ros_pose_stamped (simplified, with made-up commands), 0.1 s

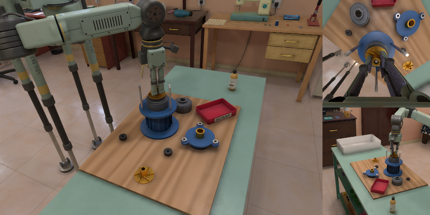R 639 49 190, 0 0 -100, 88 -48 0, 19. Base. Camera 1096 -421 572, -56 59 -58, 76 65 -6
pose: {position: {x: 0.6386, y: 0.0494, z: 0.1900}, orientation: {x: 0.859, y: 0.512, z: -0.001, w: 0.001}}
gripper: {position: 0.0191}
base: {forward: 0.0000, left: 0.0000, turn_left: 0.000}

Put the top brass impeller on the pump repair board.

pose: {position: {x: 0.6379, y: 0.0501, z: 0.1935}, orientation: {x: 0.859, y: 0.512, z: -0.001, w: 0.000}}
gripper: {position: 0.0000}
base: {forward: 0.0000, left: -0.0001, turn_left: 0.000}
